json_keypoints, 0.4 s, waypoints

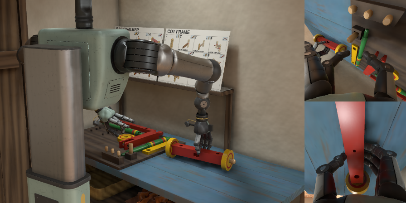R 622 -221 75, -1 -2 -100, 100 -3 -1, 39, tips 0 -30 145, 23 27 146, 0 27 146, -23 27 146. L 458 152 143, 28 -55 -79, 17 83 -53, 31, tips 0 28 144, 23 -101 130, 0 -20 145, -23 -103 129. Base. Camera -1014 -947 731, 83 51 -23, 53 -85 0
{"right": {"points": [622.5, -218.5, 195.1, 592.1, -219.6, 75.3, 651.4, -221.6, 74.9], "thumb": [0.0, -29.8, 144.8], "index": [23.0, 27.4, 146.3], "middle": [0.0, 27.2, 146.3], "ring": [-23.0, 27.0, 146.3]}, "left": {"points": [425.2, 218.4, 237.2, 462.7, 173.1, 129.5, 453.8, 130.8, 156.2], "thumb": [0.0, 28.5, 144.4], "index": [23.0, -101.4, 130.3], "middle": [0.0, -20.0, 145.3], "ring": [-23.0, -103.1, 128.8]}, "base": [0.0, 0.0, 0.000]}

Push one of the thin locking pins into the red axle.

{"right": {"points": [622.4, -218.4, 196.1, 599.4, -220.1, 76.2, 643.9, -221.6, 76.0], "thumb": [0.0, -6.0, 137.5], "index": [23.0, 14.5, 143.2], "middle": [0.0, 14.1, 142.3], "ring": [-23.0, 14.2, 143.5]}, "left": {"points": [389.9, 232.8, 241.0, 434.8, 200.1, 131.7, 415.0, 156.5, 148.4], "thumb": [0.0, 25.3, 144.5], "index": [23.0, -101.9, 129.4], "middle": [0.0, -23.4, 146.3], "ring": [-23.0, -102.1, 128.7]}, "base": [-0.1, -0.2, 0.000]}
